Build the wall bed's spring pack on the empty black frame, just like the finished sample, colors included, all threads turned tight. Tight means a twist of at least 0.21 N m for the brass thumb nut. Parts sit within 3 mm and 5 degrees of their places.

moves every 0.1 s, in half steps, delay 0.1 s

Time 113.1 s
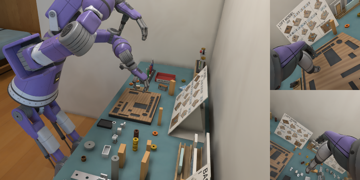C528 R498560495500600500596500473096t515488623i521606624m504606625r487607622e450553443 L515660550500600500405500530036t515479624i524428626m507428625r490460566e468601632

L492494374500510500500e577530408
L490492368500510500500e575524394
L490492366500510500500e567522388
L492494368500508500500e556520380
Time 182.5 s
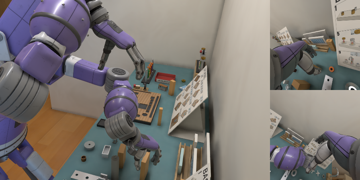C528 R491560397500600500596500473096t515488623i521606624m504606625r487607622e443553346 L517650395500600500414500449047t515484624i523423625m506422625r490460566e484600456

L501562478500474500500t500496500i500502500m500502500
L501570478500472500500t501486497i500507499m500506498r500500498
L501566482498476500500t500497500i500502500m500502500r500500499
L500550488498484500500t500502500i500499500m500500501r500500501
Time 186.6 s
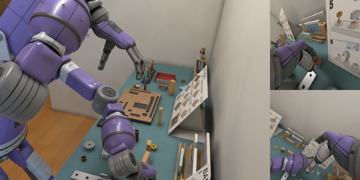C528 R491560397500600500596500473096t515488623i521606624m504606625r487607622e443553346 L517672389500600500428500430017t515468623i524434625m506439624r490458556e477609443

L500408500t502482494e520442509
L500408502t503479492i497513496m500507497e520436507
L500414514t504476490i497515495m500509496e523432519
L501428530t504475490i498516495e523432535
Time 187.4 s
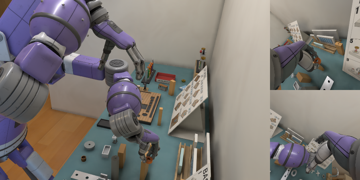C528 R491559397500600500596500473096t515488623i521606624m504606625r487607622e443552346 L518643407501600500428501430017t515468623i523434625m506439624r490457556e487583463

L500512630e510472622
L500512632t503476491i498516495m499508496e502490622
L500512632t503477492e492498624
L502510630t503478492i497515495m500508497e480496625
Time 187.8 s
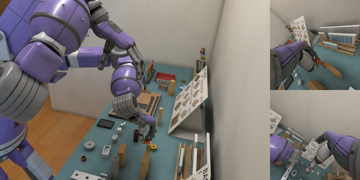C528 R491560397500600500596500473096t515488623i521606624m504606625r487607622e443553346 L517645431501600500428500430017t515468623i524434625m506439624r490457556e487579488

L502508632m500507497e470498621
L502512628e462502613
L500510614t503479492e457504601
L501506596i498515495e457502585
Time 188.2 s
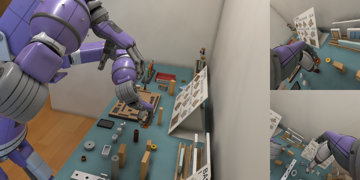C528 R491560397500600500596500473096t515488623i521606624m504606625r487607622e443553346 L517647458501600500428500430017t515468623i524434625m506439624r490457556e479579513

L500506568
L499504542
L501504520
hold
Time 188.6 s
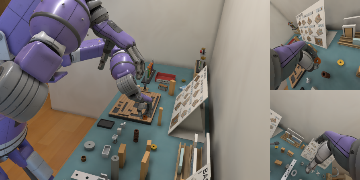C528 R491560397500600500596500473096t515488623i521606624m504606625r487607622e443552345 L517648471500600500428500430017t515468623i524434625m506439624r490457556e474580522

hold
hold
B500501500
B500505500
B500510500
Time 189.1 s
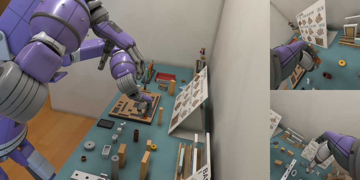C528 R491560397500600500596500473096t515488623i521606624m504606625r487607622e443552346 L517648471500600500428500430017t515468623i524434625m506439624r490457556e474580522

B500515500
B500519501
B500524501
B500527500
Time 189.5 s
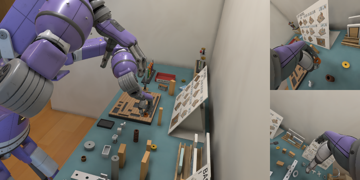C528 R493560404500600500596500473096t515488623i521606624m504606625r487607622e445552354 L519648478500600500428500430017t515468623i524434625m506439624r490457556e476580530

L500500502 B500530500
B500533501
B500536501
B500537501
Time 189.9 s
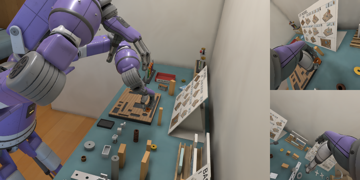C528 R497560417500600500596500473096t515488623i521606624m504606625r487607622e449552367 L522648491500600500429500430017t515468623i524434625m506439624r490457556e480580543

B501538500
B501538501
B500538501
Li497516495m500506498 B500537501
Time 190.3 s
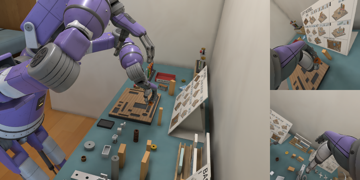C528 R501560433500600500596500473096t515488623i521606624m504606625r487607622e454552382 L527648506500600500429500430017t515468623i524434625m506439624r490457556e484580559

B500536500
B500532500
B500528501
B500526501
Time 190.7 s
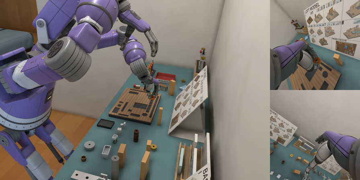C528 R506560448500600500596500474096t515488623i521606624m504606625r487607622e458552396 L531648522500600500429500430017t515468623i524434625m506439624r490457556e487580572

B500522500
B500517500
B500512500
B500507500
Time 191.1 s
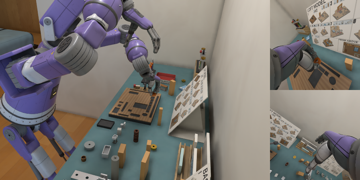C528 R508560456500600500596500474096t515488623i521606624m504606625r487607622e460552403 L533648529500600500429500430017t515468623i524434625m506439624r490457556e489580580

hold
hold
L500500510500502500500
L499500528500504500500
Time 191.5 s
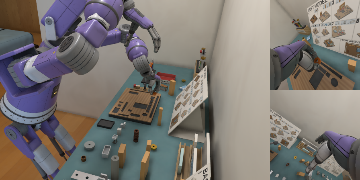C528 R508560456500600500596500474096t515488623i521606624m504606625r487607622e460552404 L533648530500600500429500430017t515468623i524434625m506439624r490457556e489580581

L500498554500508500500
L500498576500514500500
L501498598500518500500
L500498614500520500500
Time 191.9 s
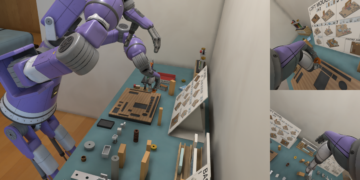C528 R508560456500600500596500474096t515488623i521606624m504606625r487607622e460552404 L533648543500600500423500436017t515468623i523434625m506439624r490457556e477582594

L500496622500520500500
L502496626500522498500
L502498628500522498500
L500498626500522500500t503480493m500506498
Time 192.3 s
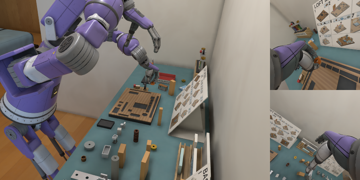C528 R508560456500600500596500474096t515488623i521606624m504606625r487607622e460552404 L533647568501600500415500448017t515468623i523434625m506439624r490457556e454587608

L500498628500522500500e407528525
L500498628500522500500
L500498626500522500500
L500498626502522500500
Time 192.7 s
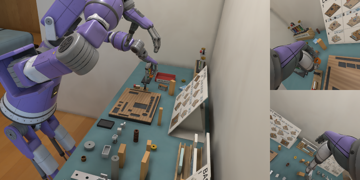C528 R508560456500600500596500474096t515488623i521606624m504606625r487607622e460552404 L533647595500600499407500462017t515468624i523434625m506439624r490457556e438592612

L502496624502522498500e472510503
L502498624500522498500e486512500
L502498626500524500500t502481493m500505498
L500498626502524500500
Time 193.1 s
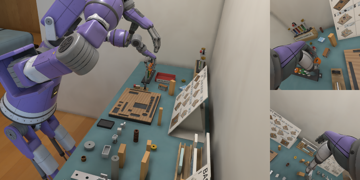C528 R508560456500600500596500474096t515488623i521606624m504606625r487607622e460552404 L533646621500600499403500477017t515468624i523434625m506439624r490457556e435593613

L502502620502522500500
L501510606502518500500
L501514586502514500500t503479493
L500514566502510498500
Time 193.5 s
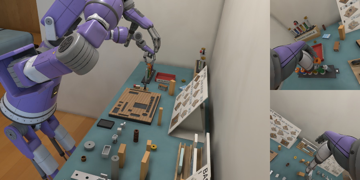C528 R508560456500600500596500474096t515488623i521606624m504606625r487607622e460552404 L533648645500600499400500492017t515468623i523434625m506439624r490457556e446590611

L501514538502506498500
L501514518
L500510506
Lt503480493
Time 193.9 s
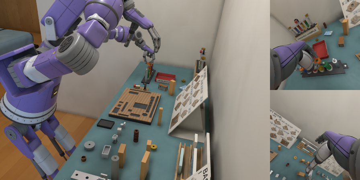C528 R508560456500600500596500474096t515488623i521606624m504606625r487607622e460552404 L533651652500600500400500496017t515468624i523434625m506439624r490457556e452589609

hold
hold
hold
Lt503481493m501504498
hold
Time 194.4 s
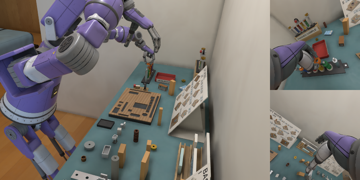C528 R508560456500600500596500474096t515488623i521606624m504606625r487607622e460552404 L533651652500600500400500496017t515468624i523434625m506439624r490457556e452589609

hold
L500504494
L498510488t503479492i498516494m500506498
L497518482500502500500
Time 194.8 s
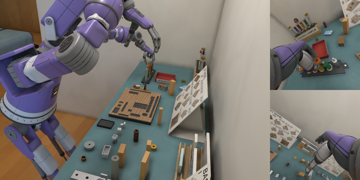C528 R508560456500600500596500474096t515488623i521606624m504606625r487607622e460552404 L533652651500600500400500496017t515468624i524434625m507439624r490457556e450589609

L497522482
L498526486
L498526494
L500526498t504478492i497517494
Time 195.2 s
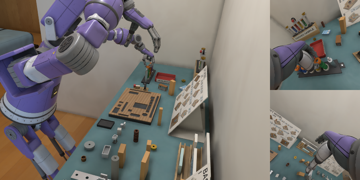C528 R508560456500600500596500474096t515488623i521606624m504606625r487607622e460552404 L532657648501600500400501497017t515468623i524435625m507439624r490457556e449590610

L500524500
L500520498
L500512500
L500506500
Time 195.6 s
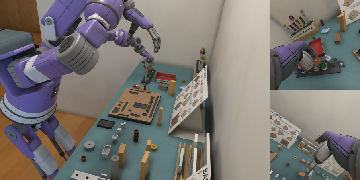C528 R508560456500600500596500474096t515488623i521606624m504606625r487607622e460552404 L532661648501600500400501496017t515468624i524435625m507439624r490457556e451590609

hold
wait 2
L500500498500502500500t502488497i498508498m500503499
Lt499500500i500501500m500501500
Lt500501500i500499500m500499500
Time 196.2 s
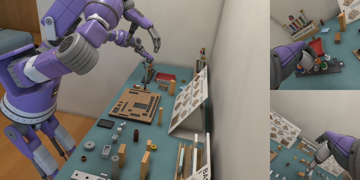C528 R508560456500600500596500474096t515488623i521606624m504606625r487607622e460552404 L532661648501600500400501497018t515469624i524434625m507439624r490457556e451590609

Lt500501500i500498500m500498500
Lt501501500i500498500m500497500
Lt501502500i500497500m500497500
L500492500500498500500t501508500i500493500m500490500r500501504
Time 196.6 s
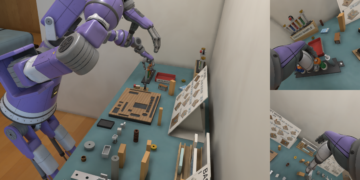C528 R508560456500600500596500474096t515488623i521606624m504606625r487607622e460552404 L532661648500600500400500498023t515471624i524432625m507436625r490457556e451590609

L498480498i500495500r500501505
L496470488500502500500i500498500m500494500r500501505
L493462474500506500500r500501505e462496513
L488462448500512502500t500501500i499500500r500501505
